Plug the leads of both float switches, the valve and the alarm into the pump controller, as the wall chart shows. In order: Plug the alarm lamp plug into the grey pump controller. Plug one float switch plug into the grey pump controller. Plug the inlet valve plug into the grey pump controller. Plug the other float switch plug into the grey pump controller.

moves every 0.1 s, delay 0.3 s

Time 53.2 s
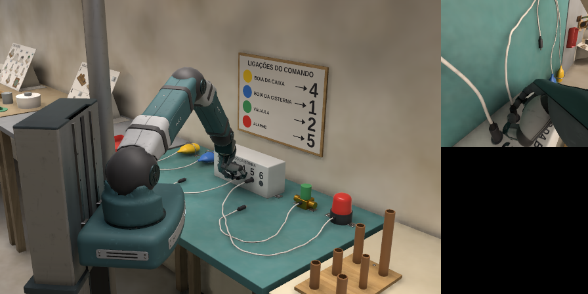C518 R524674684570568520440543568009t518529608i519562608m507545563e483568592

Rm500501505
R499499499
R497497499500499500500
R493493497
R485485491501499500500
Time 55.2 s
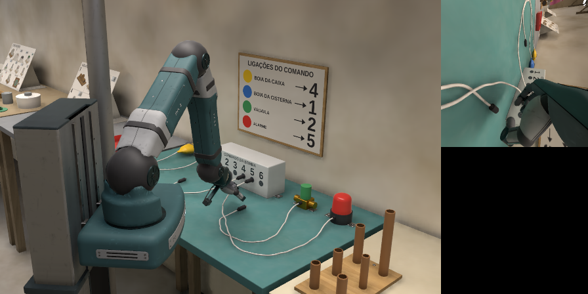C518 R523674642571567524467501594017t517524606i517569608m507544574e487552580

hold
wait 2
R501503500501501500500
R502506500502501501500
R502511499503502501500
R502513499504502501500
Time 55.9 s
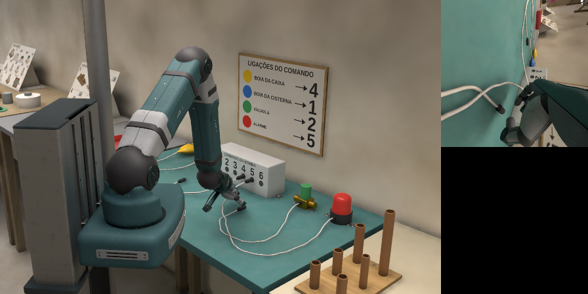C518 R523676642571566525467500594017t517524606i517569608m507544574e488554581

R502515499
R501513500t500505500i500495500
R500509500
R500505500i500495500
Rt500502500i501495500
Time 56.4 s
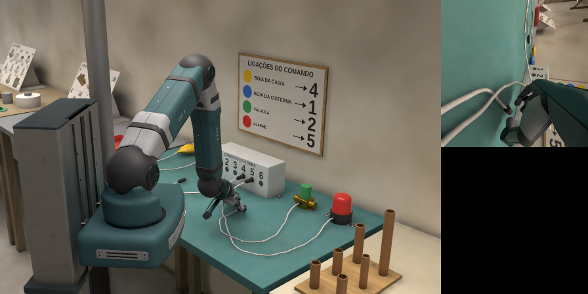C518 R524682641571566526470495595017t517524606i517569608m507544574e490560585

Ri501495500
R500501500t501502500i501495500
Rt500503500i500495500
Rt501504500i500499499
Rt501502499i501497498
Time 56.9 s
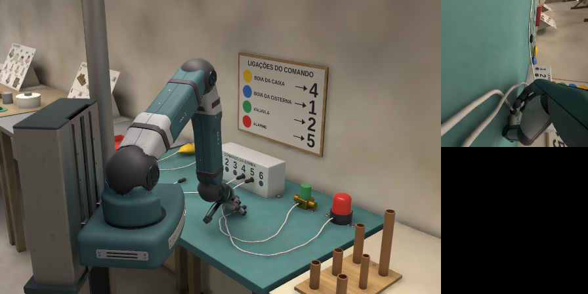C518 R524684641571566526470495595008t517530606i518561608m507544574e490562585

Rt501505497i501494496m500500497
R500502500t502508496i502490495
Rt501506497i501492496m500500497
Rt500504498i501493496m500500497
Rt500505498i501492496m500500497
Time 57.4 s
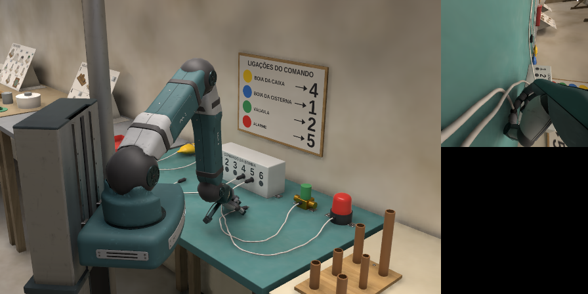C518 R524684642571566526470495595003t517533605i518558607m507544572e490562585

Rt501506497i502491495m500500497
Rm500500497
Rm500500497
Rm500500497
R500498500
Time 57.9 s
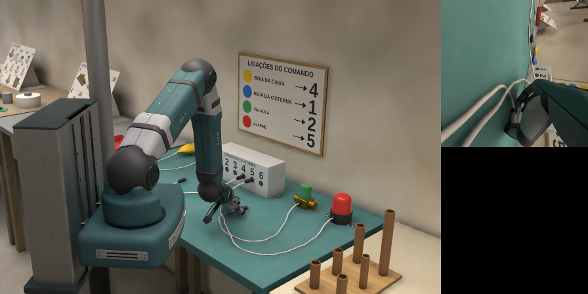C518 R524684641571566526470495595002t517534605i518559608m507544568e490562585

R500491500499500500500m500501498
R500478501498499499500t500504498i501492495m500501498
R499468502497498498500t499500499i500495497
R492468511495495498500t499499500i500496498
R486474523493492498500
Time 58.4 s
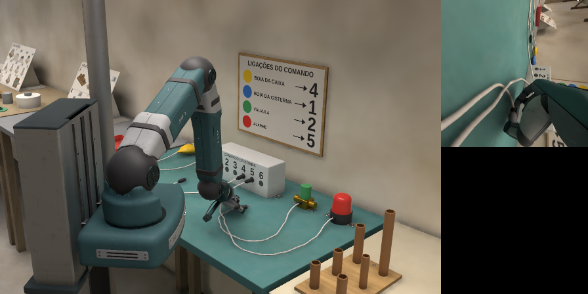C518 R524680642571566525469496595003t518534605i519559608m507545564e489558583

R480485532493491498500t500503499i501494497
R477494536493490498500i501494498
R475500538493490498500t500504498i501494497
R474501539494490498500t500505498i502492496
R473501538494490498500t500506497
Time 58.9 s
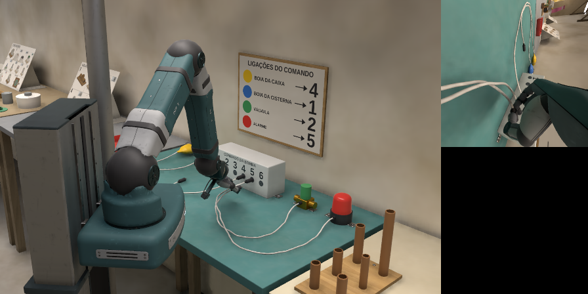C518 R518670652570566527458506591003t518533606i518558608m507545563e483549580

R473501538494490497500t500507497i502491495
R473500539494490497500t500508496i501490494
R474501539494490497500i501489494
R479501540495491498500
R486503541495493498500
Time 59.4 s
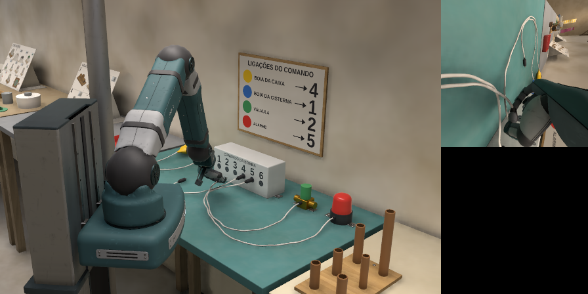C518 R504670673567566533442520579003t518533606i519558608m507545563e475555587

R500504539
R512505534498500499500
R518505525
R517504518500502500500
R511502510
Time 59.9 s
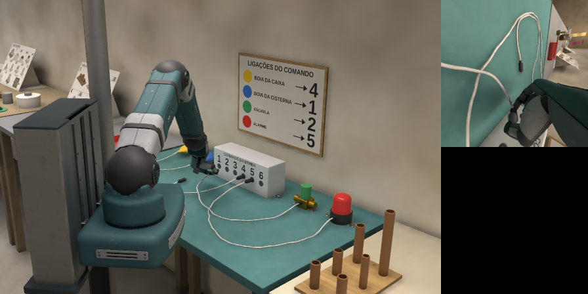C518 R501672693566567533436528572003t518533606i518558609m507545563e473567594

R506501505
Rt500505497i502492495
Rt499502498i501494496
hold
hold
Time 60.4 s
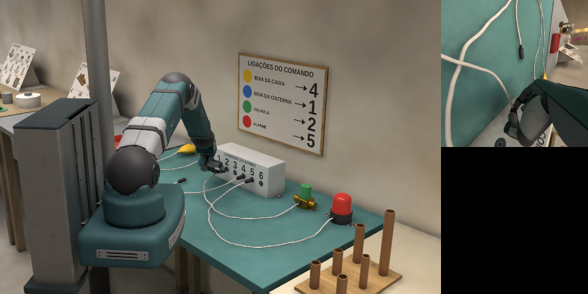C518 R506674698567567532437528573003t518533606i518558609m507545563e475573596

Rt500502499
hold
hold
R499500500498500501500
R499499500495501502500
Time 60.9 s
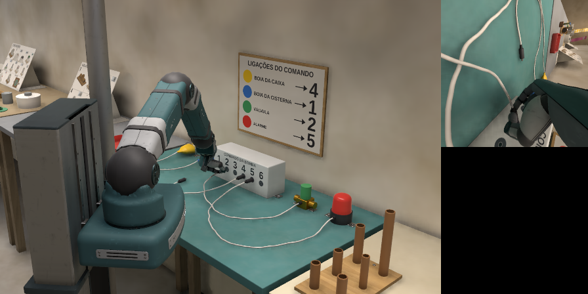C518 R506674698567567532437528573003t517533606i518558608m507545563e475573596

R499499499494501503500
R499499499494501503500
R500500500496501502500
R501500501
R502500502499500500500
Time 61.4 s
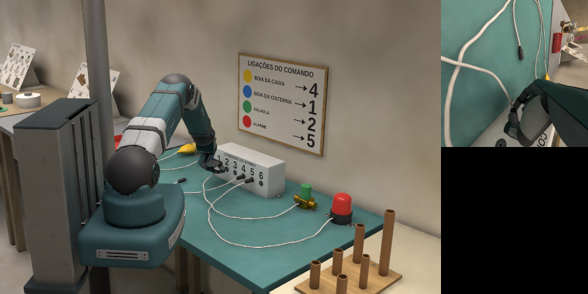C518 R506674698565571526437532571003t518533606i518558608m507545563e475574596

R503499502
R503500502
R502500502
hold
hold
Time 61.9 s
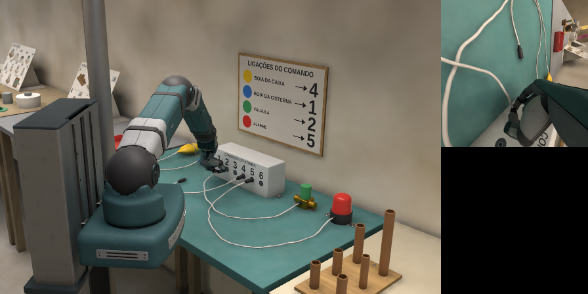C518 R507674699565572524438533571003t518533606i518558608m507545563e475575597

Rt499504498
Rt499505497i502492496
Rt499507496i502490494
R501499500t500513493i503485491m500500501
R502499501t500515491i503483489
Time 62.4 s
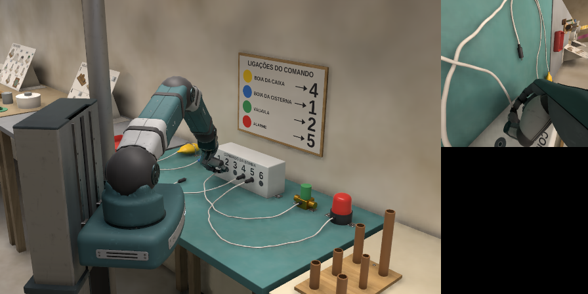C518 R507674699565572524438533571003t518533606i518558608m507545563e475576597

R503499501t501517490i504482487
R504499502500500500500t501519489i504480486m500500499
R505499503
R506499504
R506499504500500499500t501519488
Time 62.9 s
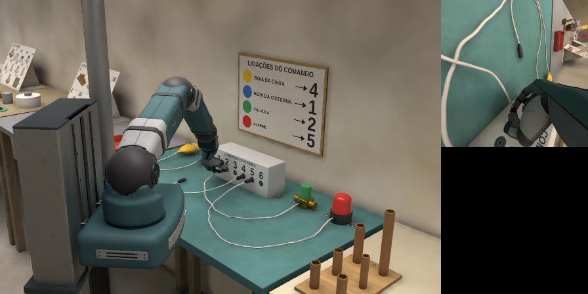C518 R507673699565572524438533571003t518533606i519558608m507545563e476576597

R507499505
R508499506
R508499506
Rt501519489
hold
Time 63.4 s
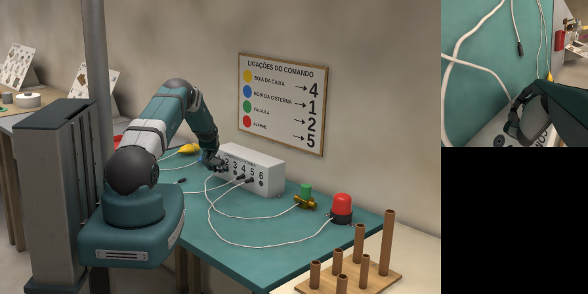C518 R508673700566571524437534570003t519534606i519558608m507545563e476577597

R504498502500500500500
hold
hold
R505498503
hold
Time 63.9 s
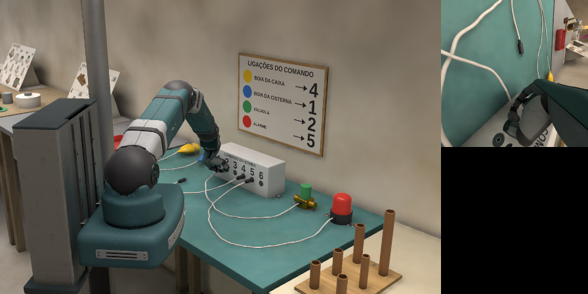C518 R509674701566571524437535570002t520534606i519558608m507545563e476579597

R502499500
R498499498
hold
R498500498500500500500
R499500498
hold
R499499499t501515491i503483489
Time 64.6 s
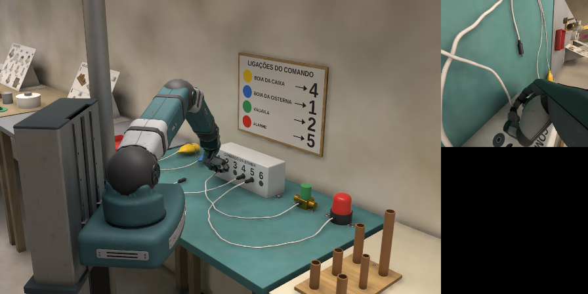C518 R509674701566571524437534570002t519534606i518558609m507545563e476578597

Rt500506497i501493496
Rt500499500i500501500
R500500500t500497501i499503500
R501500500t500495501i499505500
R500499499t499490500i499512499m500499505
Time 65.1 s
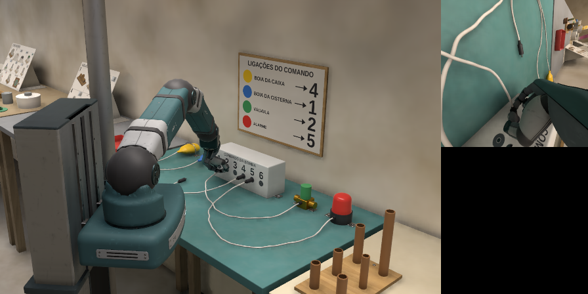C518 R509673700566572524437534570003t518534606i518558609m507545563e476578597

Rt499491501i499509499m500498507
R499498499t499496499m499499508
Rt499500499m499500506
Rm500500504
Rm500500503
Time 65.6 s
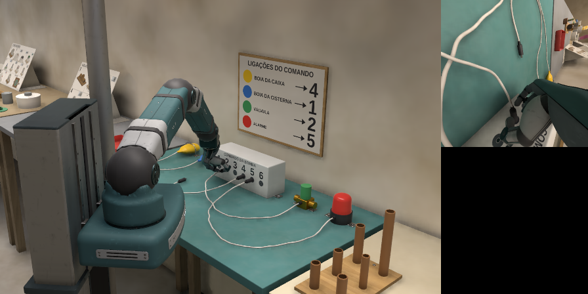C518 R508673700566571524437534570018t518523607i517569608m507543569e476577597

Rt500501500
R497497499
R494494498500499500500
R483485495501498500500i500499500
R472478493502497500500
R459478494505497501500
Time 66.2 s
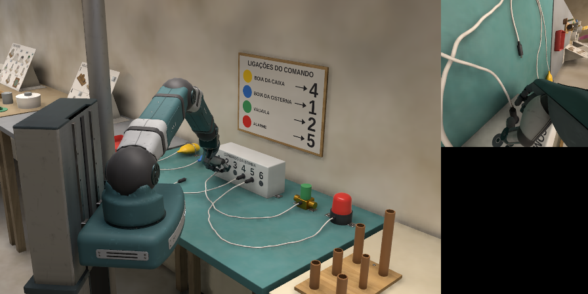C518 R508672700566572524437534570017t517525606i517570608m506543574e476576597

R451485498509498503500
R447495502512498504500
R446501505514498505500
R450511505514499506500
R456519504514500507500
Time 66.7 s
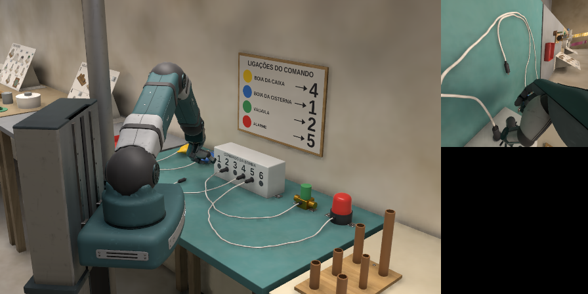C518 R489664699562570534433525570016t517525606i517569608m506543574e466564593

R470526503511500506500
R485527501507501504500
R494519500504501502500
R498510500
R499503500501500500500
